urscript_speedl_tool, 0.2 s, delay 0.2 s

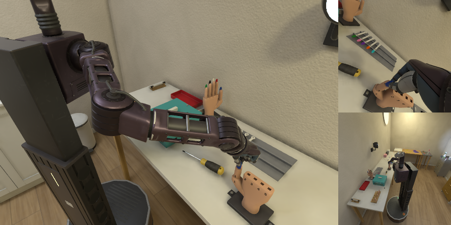R 200 472 410, 4 100 -1, 85 -3 53, 0, tips 12 36 104, 14 46 106, 5 37 53, -8 36 47, -18 35 43. Base. Camera 644, -2 56 83, 100 4 0

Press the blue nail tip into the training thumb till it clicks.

speedl(in_tool([-0.001, -0.001, -0.021, 0.00, 0.00, 0.00]), a=5)
rq_move(255)
set_thumb([0.000, 0.000, 0.000])
set_index([0.003, -0.004, -0.005])
set_middle([0.000, 0.000, 0.000])
set_ring([0.000, 0.000, 0.000])
set_little([0.000, 0.000, 0.000])
set_base([0.000, 0.000, 0.00])
